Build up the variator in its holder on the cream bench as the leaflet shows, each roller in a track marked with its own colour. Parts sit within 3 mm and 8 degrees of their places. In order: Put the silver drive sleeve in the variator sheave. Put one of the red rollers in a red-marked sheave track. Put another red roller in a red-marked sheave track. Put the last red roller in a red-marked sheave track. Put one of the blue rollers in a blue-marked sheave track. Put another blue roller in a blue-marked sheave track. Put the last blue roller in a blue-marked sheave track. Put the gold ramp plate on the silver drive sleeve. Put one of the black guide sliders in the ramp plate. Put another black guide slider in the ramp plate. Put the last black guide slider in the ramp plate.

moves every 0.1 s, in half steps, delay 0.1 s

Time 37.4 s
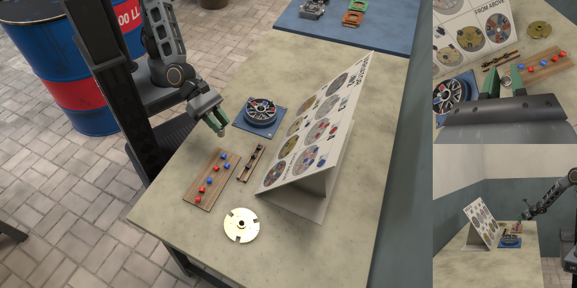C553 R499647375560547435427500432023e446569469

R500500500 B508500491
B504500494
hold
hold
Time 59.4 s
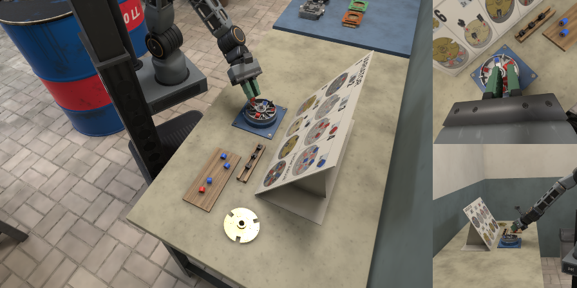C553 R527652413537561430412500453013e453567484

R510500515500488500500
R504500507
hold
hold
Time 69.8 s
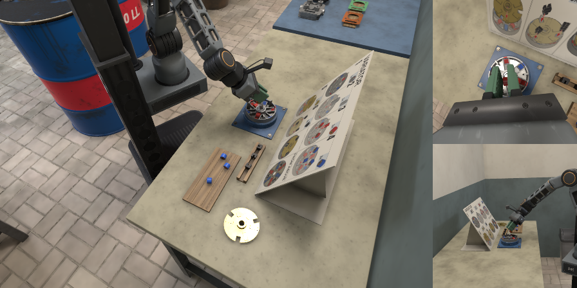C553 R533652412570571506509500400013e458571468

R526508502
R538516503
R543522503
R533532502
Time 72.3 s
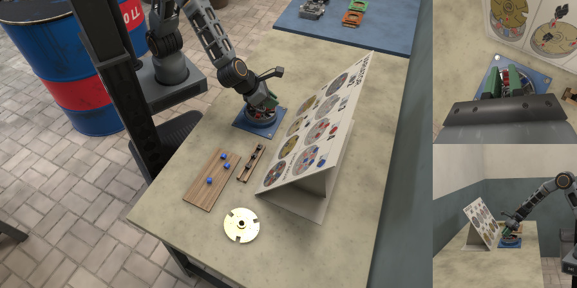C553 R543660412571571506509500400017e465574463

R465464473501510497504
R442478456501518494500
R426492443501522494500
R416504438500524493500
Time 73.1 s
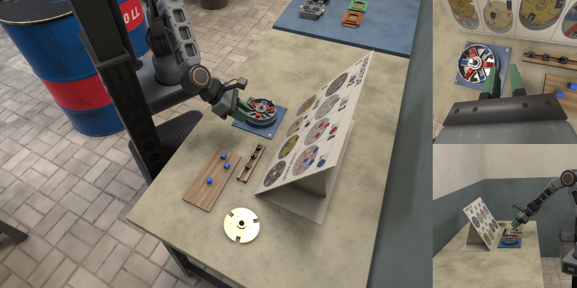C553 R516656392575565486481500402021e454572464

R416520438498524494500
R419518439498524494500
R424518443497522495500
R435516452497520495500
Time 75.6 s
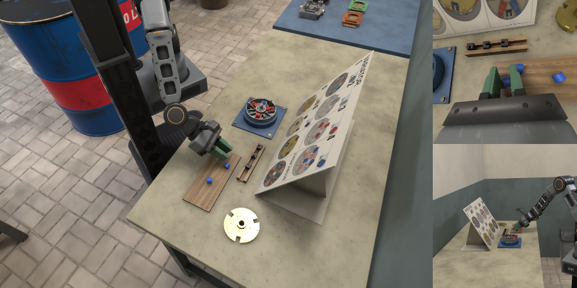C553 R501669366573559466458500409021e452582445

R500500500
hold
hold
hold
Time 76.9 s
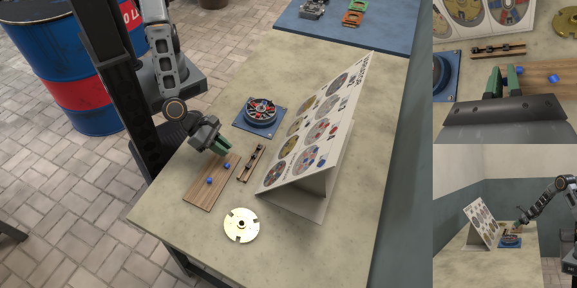C553 R502662367574559467459500409013e451579449

R535452563500478500500
R549464585501470502500
R556478600501464502500
R559488605501462502500
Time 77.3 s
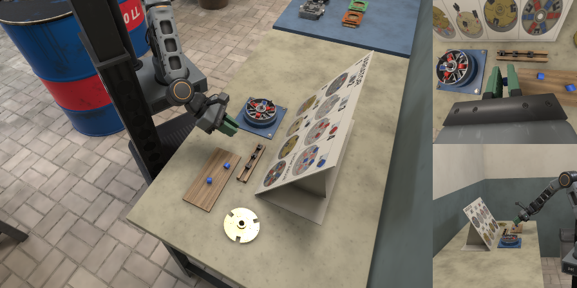C553 R509654380577560479474500403013e452575456

R557494604501464502500
R554496601499466503500
R547496586499470503500
R538498568501474502500
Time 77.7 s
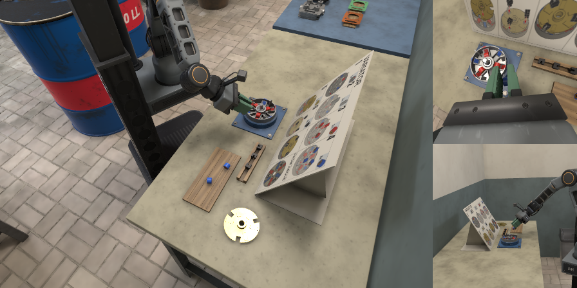C553 R522652404579561500501499400013e454571466

R525498548501482502500
R515498531500488500500
hold
R502500503
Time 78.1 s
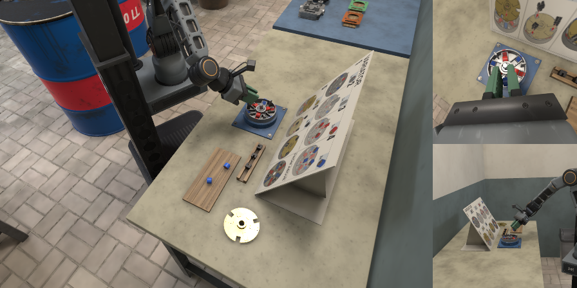C553 R526652411578562508510500401013e455570468

hold
hold
R507510500
R516522502
R516538502
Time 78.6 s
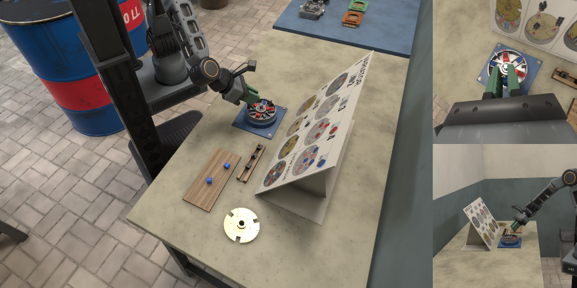C553 R527653411578562508511499401013e455571467

R508544502
R503540501
R500530500
R500522500
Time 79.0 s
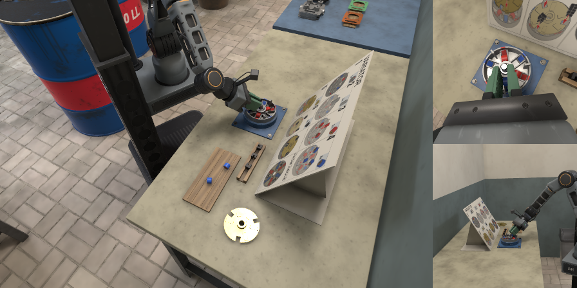C553 R529662411578562508511500401013e458573463

R500514500
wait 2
R500502500
hold
R500500500500500500510
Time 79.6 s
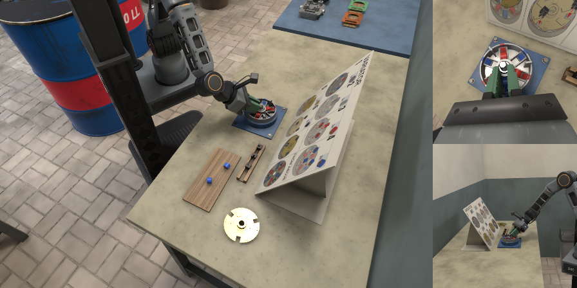C553 R529664411578562508511500401013e460574461

R500500500500500500504
hold
hold
hold
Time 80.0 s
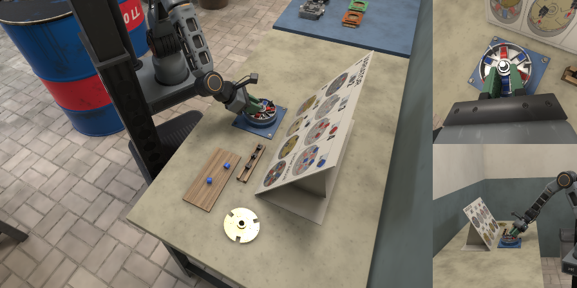C553 R528664411578562508511500401021e459574461

hold
hold
hold
R500490500
R500480500
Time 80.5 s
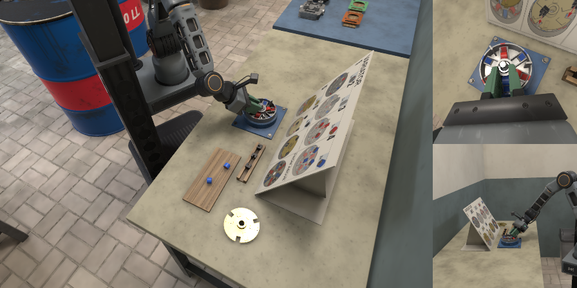C553 R529664411578562508511500401017e459574461

R500470500
R498464497500502500500
R484466479502508499500
R468476459501518497504
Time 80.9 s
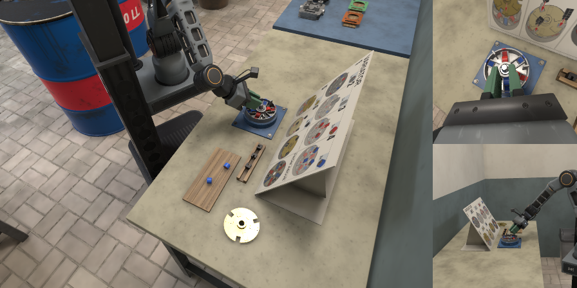C553 R528657411578562507509500400017e458572464

R451490437501528497500
R440502424501534497500
R436510418499536496500
R434514414498536497500
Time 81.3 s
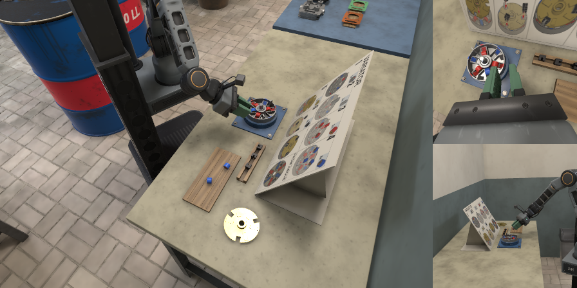C553 R516656395580559489486501401021e453572462

R432516415498536497500
R432518415499538498500
R434516419499536498500
R438514424498534497500
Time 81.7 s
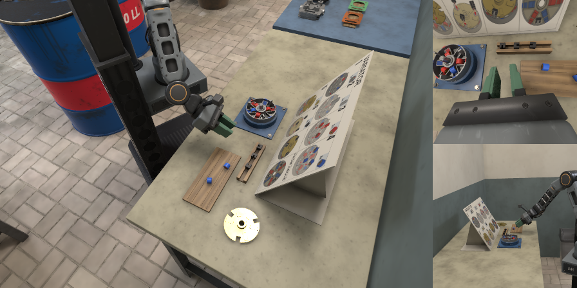C553 R503659379576558470463500407021e451574457

R447512434498530497500
R459510448499524498500
R472506465498516501500
R483504478498510501500
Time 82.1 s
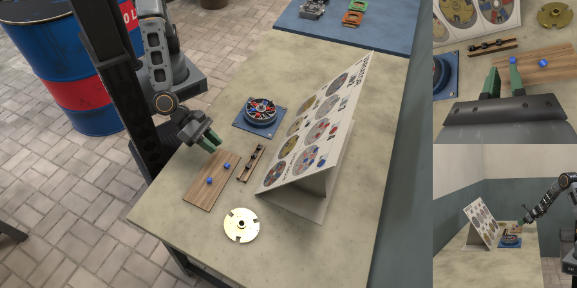C553 R493662366570556456446501416021e449577452

R492502491500506500500
hold
R500498500
hold
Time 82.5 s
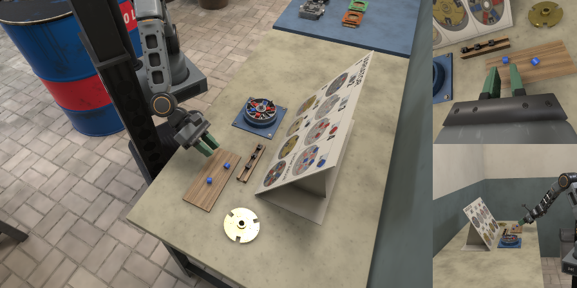C553 R491662364568556453443500418021e448577451

hold
R508504494
R520506487
R532510479500502500500
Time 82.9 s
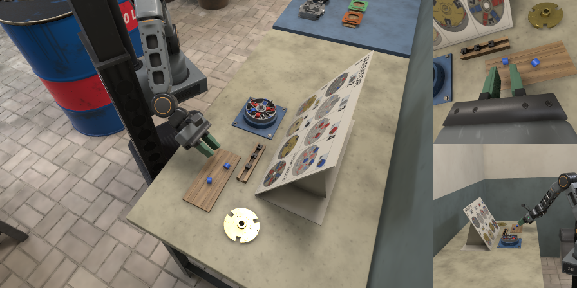C553 R492662364568556453443500418021e448577451

R538512475
R542516472500504500500
R539514472
R527514482
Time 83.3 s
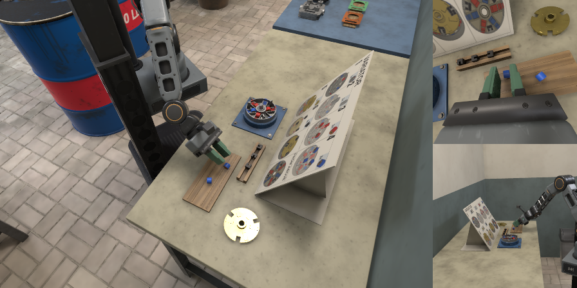C553 R500665358567556452442500419021e452581446

R513516491
R505514497
R502512499
hold
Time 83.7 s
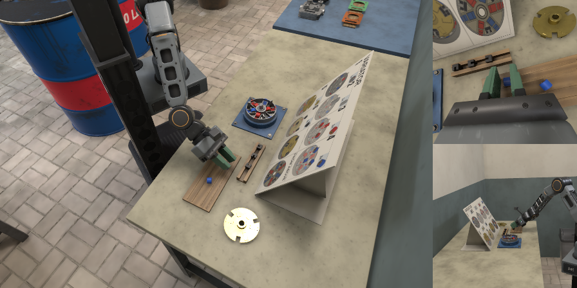C553 R503669356567556452442500419021e454584443

R500502500
hold
R500500500498500501479
hold
hold
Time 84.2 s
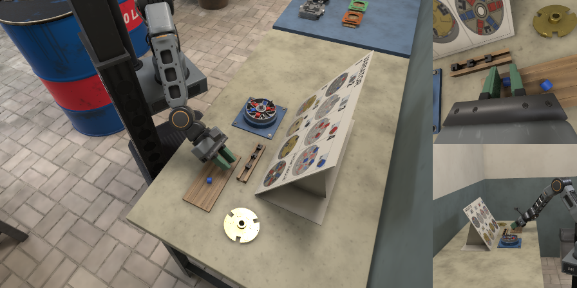C553 R503669356567556451442500419021e455584442

hold
hold
hold
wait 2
R500492500
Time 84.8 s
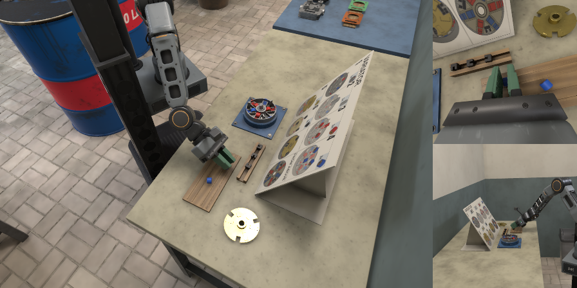C553 R503669356567556451442500419013e455584442

R500484500
R500474500
R500466500
R504454509500502500500
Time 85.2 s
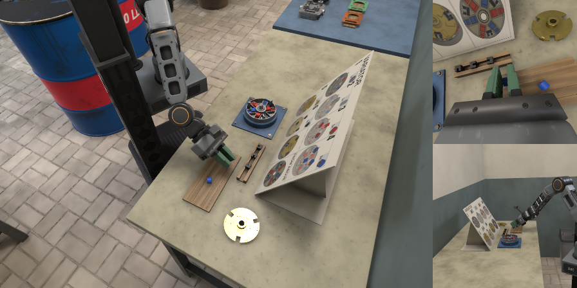C553 R503665356567556451441500419013e454583444

R510444519501504502500
R524444544504508502500
R537452567506512506500
R545468583504516507500
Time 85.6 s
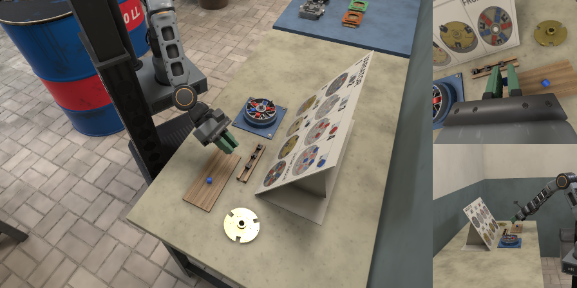C553 R507654363564557449438500422013e454577453

R548482588504518507500
R548494591507516507500
R549498592507516507500
R548502591507516507500
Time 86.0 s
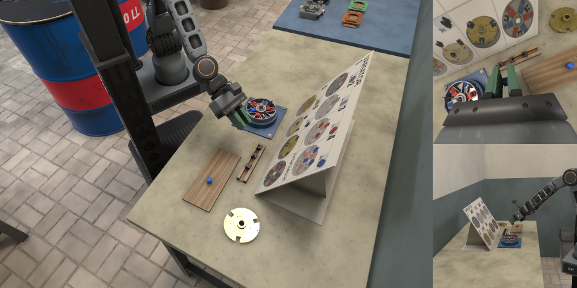C553 R517650381555562444429500430013e455570468

R548504588509516506500
R546508585508516504500
R544510581508516504500
R537510571505512504500
